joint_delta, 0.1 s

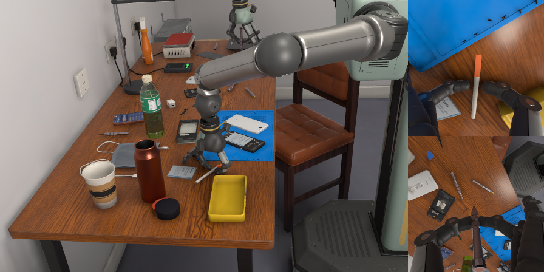R joints 137 50 -128 117 -78 25 0, 466 -294 213, -1 0 -100, -86 51 0, 5, tips 0 -13 129, 23 81 144, 0 10 131, -23 81 144. L joints 101 43 -122 97 -64 4 108, 538 279 0, 1 0 -100, -82 57 0, 18, tips 0 18 129, 23 -102 129, 0 -17 131, -23 -102 129. Torso joints 630. Base. Camera 374 1397 770, 14 -86 -49, -99 -12 -8

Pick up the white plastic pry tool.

R500500500499500500500495t500521483i500501500m500467467r500501500 L499500500499501500500493t500496500i500500500m500504500r500500500 B500500500
